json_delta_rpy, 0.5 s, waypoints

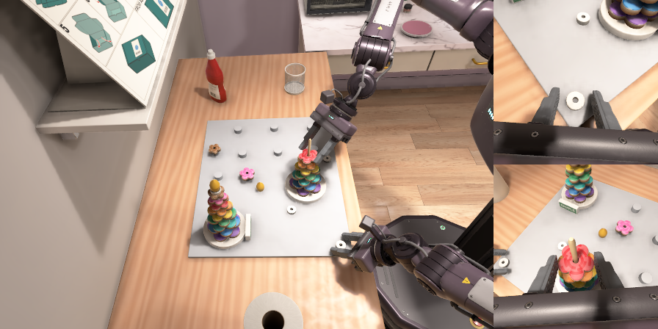R 528 -56 162, 57 41 -71, 59 -81 0, 49. L 456 141 26, 54 -45 -71, -64 -77 0, 44. Camera 626 551 856, 8 -63 -77, -100 -4 -7

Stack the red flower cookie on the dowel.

{"right": {"position": {"x": 0.3, "y": -0.3, "z": -0.7}, "rotation": {"roll": -0.1, "pitch": 0.1, "yaw": 0.0}, "grip": 0.60}, "left": {"position": {"x": -0.1, "y": 0.7, "z": -0.7}, "grip": 0.18}}
